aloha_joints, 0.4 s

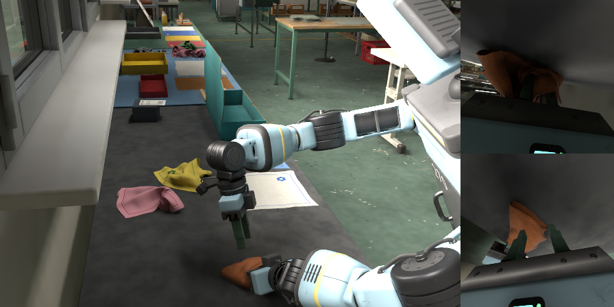R joints 107 -11 -73 33 85 -95 52, 581 57 77, -24 16 -96, -17 -98 -12, 45. L joints 112 48 -119 104 127 1 131, 548 113 23, 43 -75 -50, 86 51 -2, 15. Torso joints 396. Base. Camera 553 1015 710, 6 -92 -40, -100 -7 2
[1.958, 0.836, -2.075, 1.816, 2.220, 0.010, 2.288, 0.14, 1.873, -0.187, -1.275, 0.580, 1.484, -1.667, 0.905, 0.41, 0.396, 0.000, 0.000, 0.000]

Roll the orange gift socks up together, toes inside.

[1.959, 0.836, -2.075, 1.816, 2.220, 0.010, 2.288, 0.14, 1.904, -0.180, -1.368, 0.667, 1.477, -1.646, 0.745, 0.46, 0.396, 0.000, 0.000, 0.000]
